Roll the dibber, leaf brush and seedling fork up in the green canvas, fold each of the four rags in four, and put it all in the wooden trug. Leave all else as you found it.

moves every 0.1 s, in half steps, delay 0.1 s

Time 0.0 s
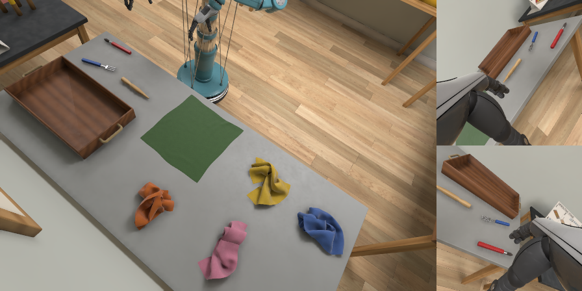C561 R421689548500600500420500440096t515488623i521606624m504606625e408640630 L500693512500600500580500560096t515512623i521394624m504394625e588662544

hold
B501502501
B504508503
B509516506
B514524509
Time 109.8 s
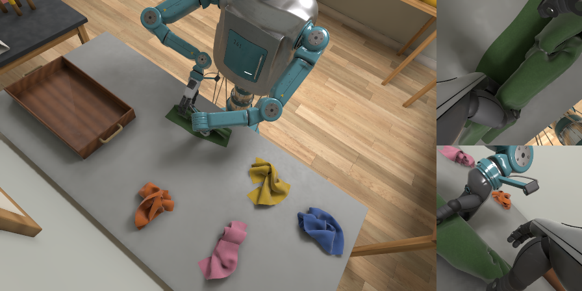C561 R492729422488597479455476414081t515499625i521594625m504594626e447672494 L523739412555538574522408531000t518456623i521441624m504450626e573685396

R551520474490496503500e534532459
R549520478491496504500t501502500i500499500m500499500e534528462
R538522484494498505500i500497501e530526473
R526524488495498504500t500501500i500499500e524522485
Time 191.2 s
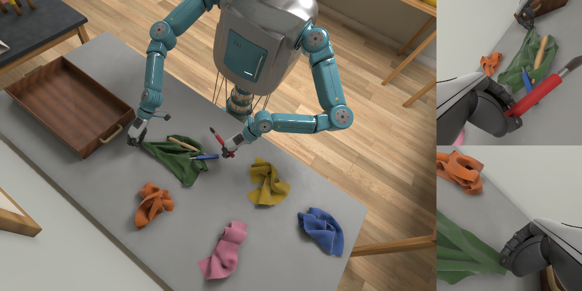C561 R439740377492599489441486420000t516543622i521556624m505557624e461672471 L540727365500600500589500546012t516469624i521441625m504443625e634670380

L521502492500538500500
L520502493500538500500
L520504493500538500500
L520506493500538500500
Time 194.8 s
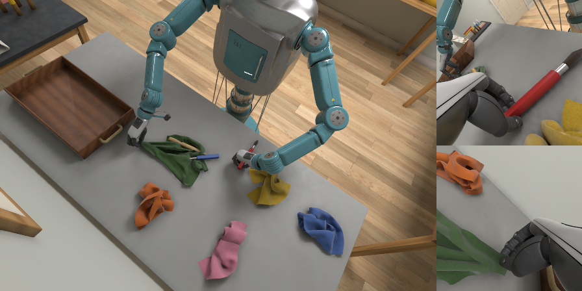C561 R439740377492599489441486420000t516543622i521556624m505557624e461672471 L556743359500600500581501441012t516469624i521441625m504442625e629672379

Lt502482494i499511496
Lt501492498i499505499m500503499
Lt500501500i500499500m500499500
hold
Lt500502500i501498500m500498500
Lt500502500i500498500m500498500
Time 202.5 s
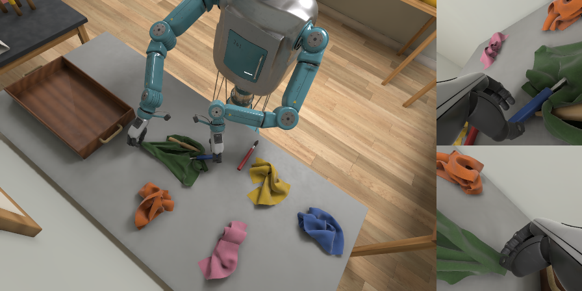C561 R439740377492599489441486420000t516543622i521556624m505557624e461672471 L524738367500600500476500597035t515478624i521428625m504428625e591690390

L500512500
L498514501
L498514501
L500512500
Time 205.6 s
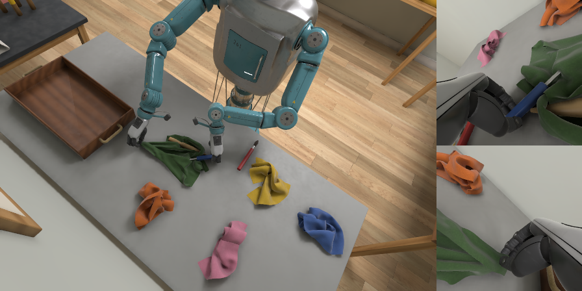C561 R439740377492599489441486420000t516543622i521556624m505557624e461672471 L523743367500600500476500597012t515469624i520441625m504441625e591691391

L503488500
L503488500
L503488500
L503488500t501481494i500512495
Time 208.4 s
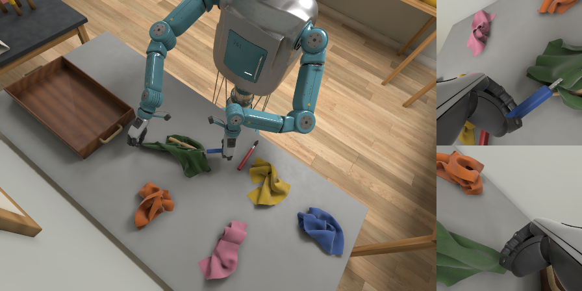C561 R439739377492599489442486420000t516542622i521556624m505557624e460673471 L535732370495595532485468593013t515469624i521442625m504441625e606688385

hold
hold
hold
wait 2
L502498499503500500500
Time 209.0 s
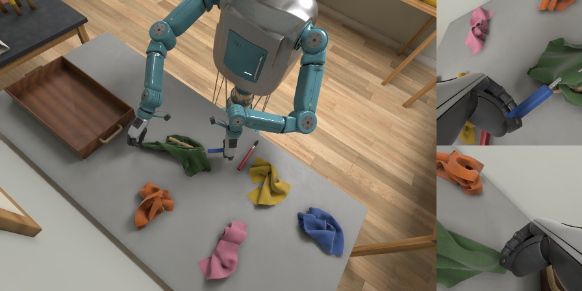C561 R439739377492599489441486420000t516542622i521556624m505557624e460673471 L536732370495594534485466593013t515469624i521442625m504441625e607688385

L504498499508502501500
L508498497511504502500
L510498497514504502500
L512498496514504502500
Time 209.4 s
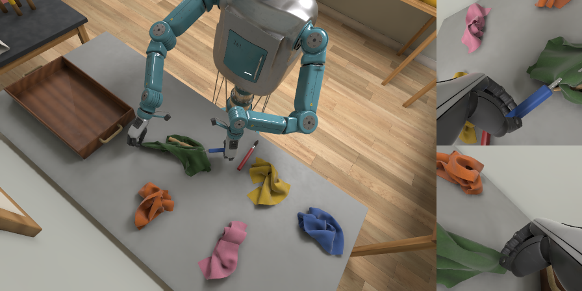C561 R439739377492599489442486420000t516542622i521556624m505557624e460673471 L537732370495592539487460591013t515469624i521442625m504441625e608687385

L513498498516504501500
L512498496517506502500
L512498496517506502500
L512498496517506502500
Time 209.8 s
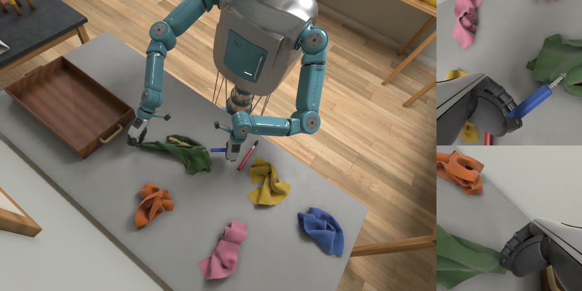C561 R439739377492599489442486420000t516542622i521556624m505557624e460673471 L539731370495587550491450586013t515469624i521442625m504442625e610686384

L513498498518504501500
L515498496517504502500
L514498495516504501500
L512498496514506502500
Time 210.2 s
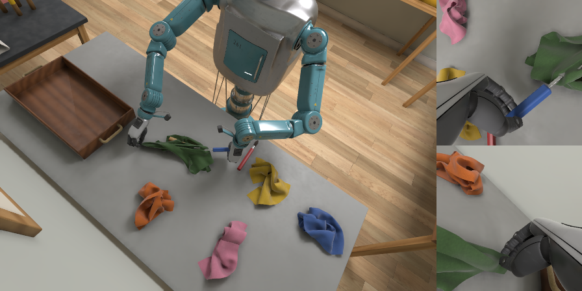C561 R439739377492599489442486420000t516542622i521556624m505557624e460673471 L541730370496580560495440580012t516469624i521442625m504442625e611686384

L510498497513504500500
L509498498510504500500t498480493i500511496
L507498500506502501500
L504500499
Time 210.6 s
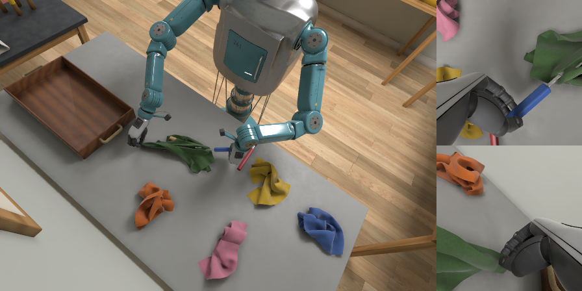C561 R440739377493599489442486420000t517542623i521556624m505557624e460673471 L543730370498574567498433574012t516469624i521441625m504442625e611685383

hold
hold
hold
hold
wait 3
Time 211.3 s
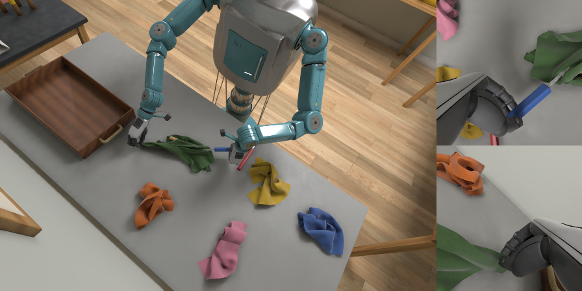C561 R440739377492599489442486420000t517542623i521556624m505557624e460673471 L543730370497574567498433574012t516469624i522441625m504442625e612685383

hold
hold
hold
hold
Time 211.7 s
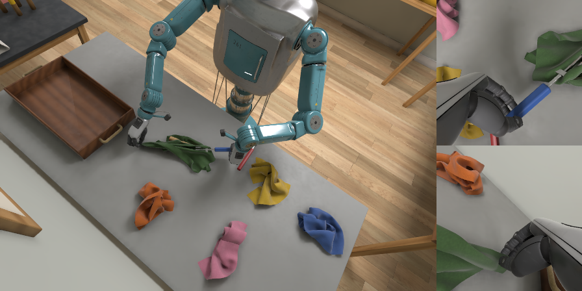C561 R439739377492599489442486420000t517542623i521556624m505557624e460673471 L543730370497574567498433574012t516469624i522441625m504442625e612685383

hold
hold
Lt497480493
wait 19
Lt496481493m501506497
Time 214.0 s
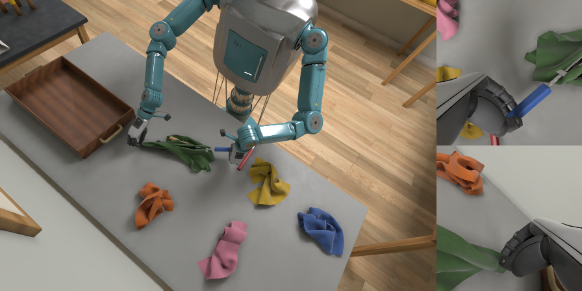C561 R439739377492599489442486420000t517542623i521556624m505557624e460673471 L543730370497574567498433574012t516469624i522441625m504442625e612685383

hold
hold
hold
L502498496496506501500
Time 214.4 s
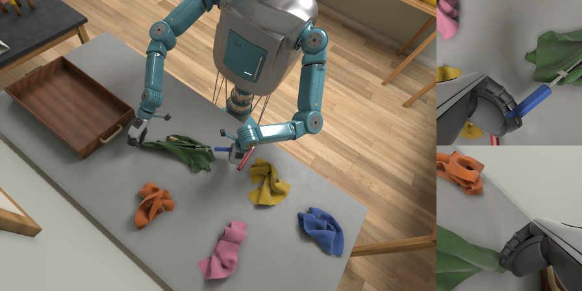C561 R439739377492599489442486420000t517542623i521556624m505557624e460673471 L543730370497574567498433574012t515469624i522441625m504441625e612685383

L501496492492510499500
L499496488488514501500
L498496487488516501500
L499494486487518502500
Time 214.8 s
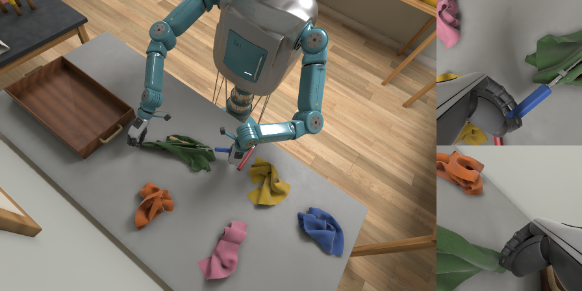C561 R439740377492599489442486420000t517542623i521556624m505557624e460673471 L543730368502578563504437578012t515469624i522441625m504441625e612684383

L498494484484518502500
L495494484484520502500
L494494482484522502500
L492494483482524503500
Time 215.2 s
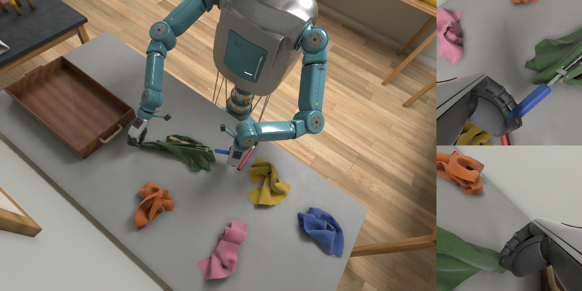C561 R439739377492599489442486420000t517542623i521556624m505557624e460673471 L543729364509584554515446583012t515469624i522441625m504441625e612683382

L492494483482524503500
L490492483484526505500
L488494481485528506500
L488494481486530508500
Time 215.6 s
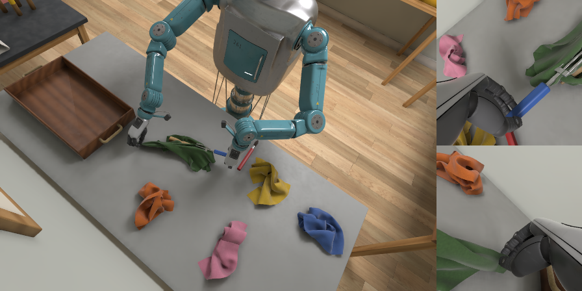C561 R439739377492599489442486420000t517542623i521556624m505557624e460673471 L541727360515590541531456584012t515469624i522441625m504441625e612681381

L487494480486530508500
L486494481486530508500
L486496481488530507500
L486496481488530507500
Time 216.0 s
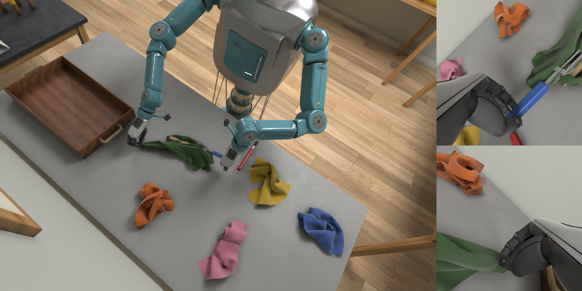C561 R439739377492599489442486420000t517542623i521556624m505557624e460673471 L538727356517594529550466580012t516468624i522441625m504441625e612680380

L486496481488530507500e508488494
L486496481489530508500
L484496482492530509500i498514495m500506498
L484496485493528508500
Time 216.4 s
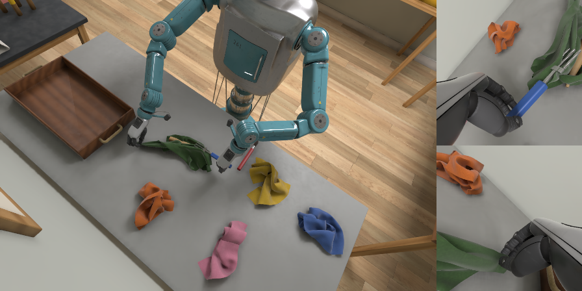C561 R439739377492599489441486420000t517542623i521556624m505557624e460672471 L535726351517597518567475570012t516468624i522440626m504442625e613678379

L483496488495528506500
L483496490495528506500
L481498492498526507500
L481498492498522507500
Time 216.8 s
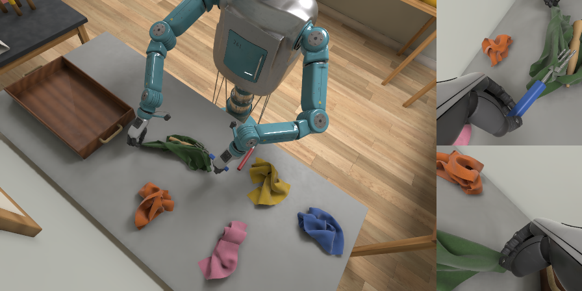C561 R439740377492599489441486420000t517542623i521556624m505557624e460673471 L531725348516598511580481557012t516468624i520440626m504442625e612678379

L482498493496520505500
L485498494496518505500
L488498494496516505500
L492498496497510502500
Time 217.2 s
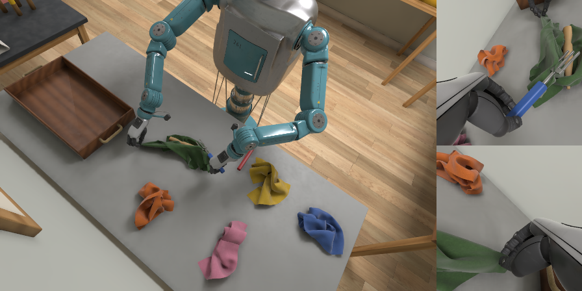C561 R439740377492599489441486420000t517542623i521556624m505557624e460673471 L528725347513599507587485546012t516468624i520440626m504442625e611677379

hold
L500500500500502500500
hold
hold
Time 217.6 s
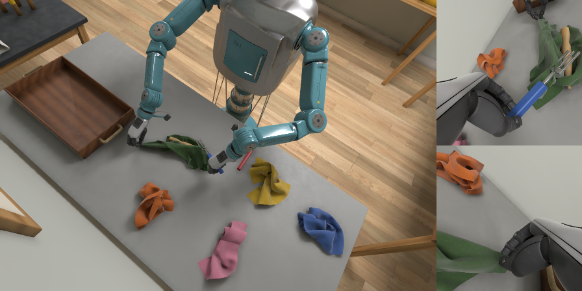C561 R439740377492599489441486420000t517542623i521556624m505557624e460673471 L527725346513599505589486543012t516468624i520440626m504442625e610677379

L500498500502500499500
L500498500504500495500
L498498501506502491500
L498498501508502487500
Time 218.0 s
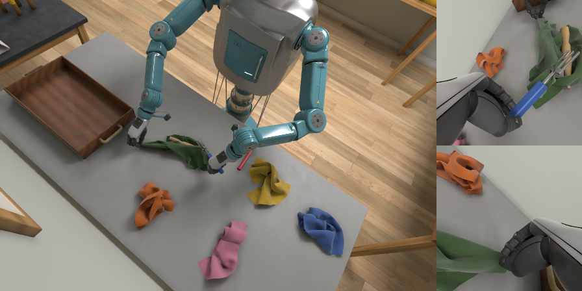C561 R439739377492599489442486420000t517542623i521556624m505557624e460673471 L527725346515599507589483543012t516468624i520440626m504442625e609677378

L501496502510502483500
L501494502510500480500t495482494
L504496502510500480500
L502496503510502477500
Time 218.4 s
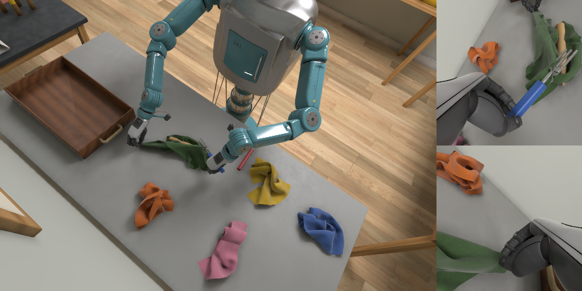C561 R439739377492599489442486420000t517542623i521556624m505557624e460673471 L528724347527595514586470542012t516468624i520440626m504442625e603674377

L505494504510502477500
L505494504510500477500
L505496504512500479500
L504494505510500480500
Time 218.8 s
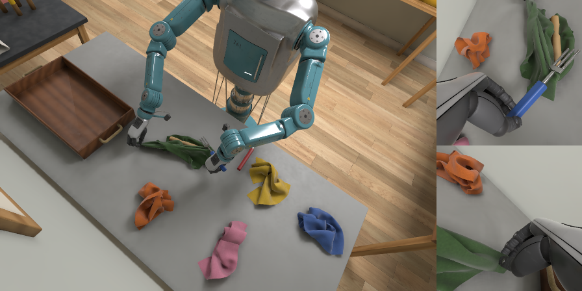C561 R439739377492599489441486420000t517542623i521556624m505557624e460673471 L529723348542588521580453538012t515468624i520440626m504442625e594671377

L506494505508500481500
L508496504510498483500
L508496504508498484500
L506496505506500485500
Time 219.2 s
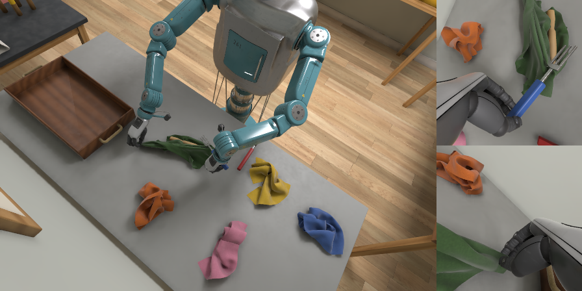C561 R439739377492599489442486420000t517542623i521556624m505557624e460673471 L531722349553580528572441536012t515468624i520440626m504442625e586667378

L506496505506500485500
L506496505508500487500
L506496505506500488500t500482494i501512496m501509496
L508496504506500488500
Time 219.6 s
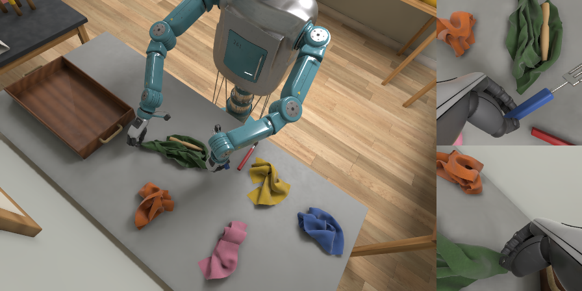C561 R439740377492599489441486420000t516542623i521556624m505557624e460673471 L533721350560573531566432533012t510468624i520442625m504440626e581665379

L508496504506498488500t502482494i500511496
L506498505504498489500
L504498505502500493500t504482494i499509496
hold
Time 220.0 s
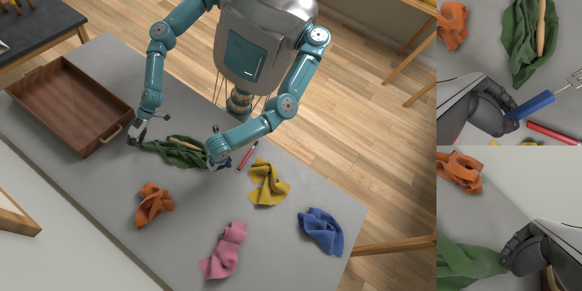C561 R439740377492599489441486420000t516542623i521556624m505557624e460673471 L534720351566567535560426531012t510469624i521443625m505440626e576663381

hold
hold
Lt504481494i499510496
hold
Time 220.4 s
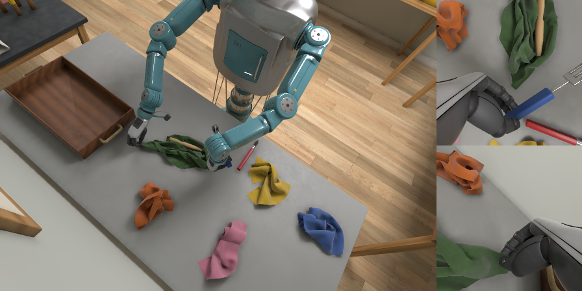C561 R439740377492599489441486420000t516542623i521556624m505557624e460673471 L535720351566567535559425530012t511469624i522442625m505440626e576663381

hold
L502500503499504506500t505481494
L505500506498510511500
L509502508496514515500
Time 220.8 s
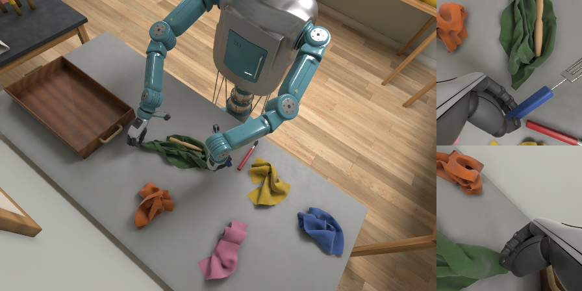C561 R439740377492599489441486420000t516542623i521556624m505557624e460673471 L535720352565569533562427530013t513469624i522442625m505441625e577663380

L508502511496518518500
L507502512496520518500
L508504514497520520500
L511506514496520521500
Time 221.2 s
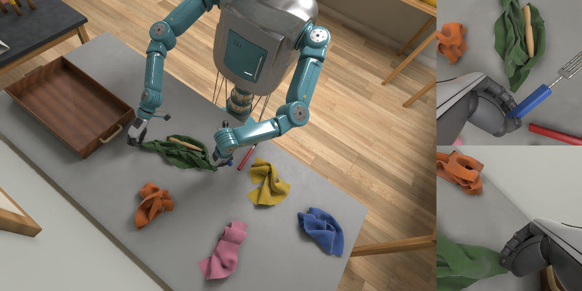C561 R439740377492599489441486420000t516542623i521556624m505557624e460673471 L536721354560577522574436523013t514469624i522442625m505441625e588668378

L512506513495522524500
L511508514495524524500e562512496
L511508514495526526500
L512510516495526526500
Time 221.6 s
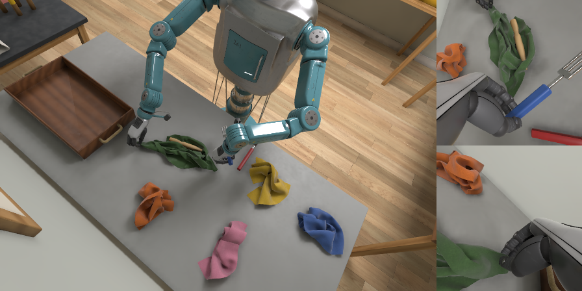C561 R439739377492599489441486420000t516542623i521556624m505557624e460672471 L538722356548587510586451512013t514469624i522442625m505441625e601672376

L513510518496526525500
L512510516500528523500t504481494i499511496
L512512513501532522500
L512514513504534519500
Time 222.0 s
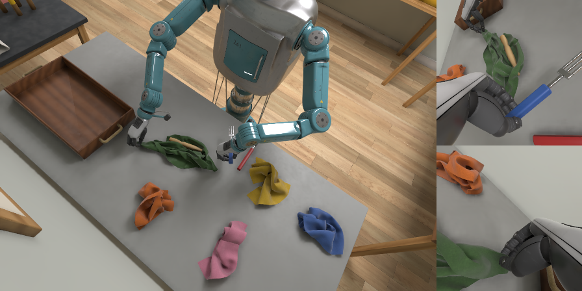C561 R439740377492599489441486420000t516542623i521556624m505557624e461672471 L540725359533594499594467494012t515469624i522442625m505441625e613675377

L511516514508534517500
L508518514508534517500
L510518513506532515500
L511520512506530515500
